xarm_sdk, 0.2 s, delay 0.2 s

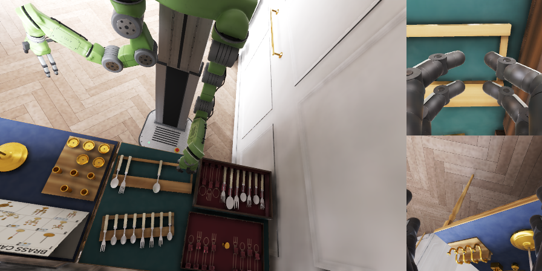R 188 -620 260, 8 -30 -95, 49 84 -23, 126, tips 18 -74 147, 18 74 147, -18 74 147, -18 -74 147. L 462 200 83, 0 1 -100, -9 100 1, 19, tips 19 18 146, 18 -18 147, -18 -18 146, -18 18 146. Base. Camera 767 127 1100, -46 11 -88, -20 95 22
right.set_servo_cartesian([188.1, -619.8, 260.1, -166.6, 12.2, 153.0])
right.set_gripper_position(850)
right.move_thumb(18.4, -73.8, 146.7)
right.move_index(18.4, 73.7, 146.7)
right.move_middle(-18.4, 73.7, 146.7)
right.move_ring(-18.4, -73.7, 146.7)
left.set_servo_cartesian([461.7, 200.3, 83.5, 179.6, 0.0, -174.7])
left.set_gripper_position(129)
left.move_thumb(18.6, 17.5, 146.2)
left.move_index(18.4, -17.7, 147.0)
left.move_middle(-18.4, -18.1, 146.3)
left.move_ring(-18.4, 18.0, 146.5)
base.move(0.0, 0.0, 0.0)

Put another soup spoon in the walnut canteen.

right.set_servo_cartesian([188.1, -619.9, 259.9, -166.6, 12.2, 153.0])
left.set_servo_cartesian([474.9, 104.7, 61.7, 179.9, -0.1, -173.4])
left.move_index(18.4, -17.6, 147.0)
left.move_middle(-18.4, -18.2, 146.2)
left.move_ring(-18.4, 18.1, 146.1)
base.move(-0.1, 0.1, 0.0)
